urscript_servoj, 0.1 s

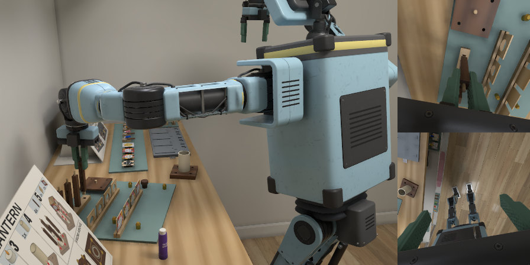R joints 135 23 -81 81 118 -115 67, 417 -113 491, 0 0 -100, 0 -100 0, 110. L joints 94 85 -88 78 91 -84 -49, 380 648 137, 1 0 -100, -67 -74 0, 13. Torso joints 499. Base. Camera -634 963 578, 76 -57 -31, -60 -80 1
servoj([2.3484, 0.3998, -1.4060, 1.4124, 2.0680, -2.0014, 1.1693]) # right
rq_move(0) # right
servoj([1.6457, 1.4878, -1.5345, 1.3657, 1.5858, -1.4613, -0.8540]) # left
rq_move(225) # left
set_torso([0.499])
set_base([0.000, 0.000, 0.0000])

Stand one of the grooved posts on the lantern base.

servoj([1.6808, 1.5038, -1.4892, 1.4413, 1.5716, -1.5430, -0.7932]) # left
rq_move(255) # left
set_base([0.000, 0.000, 0.0002])
